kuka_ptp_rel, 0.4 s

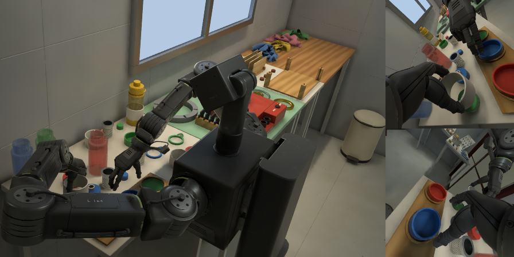R joints 107 37 -112 131 76 -37 26, 365 4 900, 1 1 -100, 26 97 2, 81, tips 12 -10 103, 20 89 104, 5 90 105, -8 34 54, -18 33 49. L joints 109 55 -114 115 108 -43 -20, 463 129 917, 1 0 -100, -33 94 0, 70, tips 12 2 105, 20 -81 105, 5 -81 106, -8 -33 49, -18 -34 44. Torso joints 636. Base. Camera -254 817 1736, 39 -77 -51, -85 -52 13

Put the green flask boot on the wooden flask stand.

R: PTP_REL {A1 0.59, A2 15.97, A3 -1.38, A4 -3.99, A5 19.12, A6 -3.19, A7 -30.78}
R: SET_ring({ring_x 0.0, ring_y 0.0, ring_z 1.0})
L: PTP_REL {A1 -0.69, A2 5.75, A3 -0.86, A4 13.45, A5 -0.78, A6 -1.07, A7 -6.75}
L: GRIP(55.7)
L: SET_ring({ring_x 0.1, ring_y -0.4, ring_z -1.4})
SET_torso({t1 -1.0})
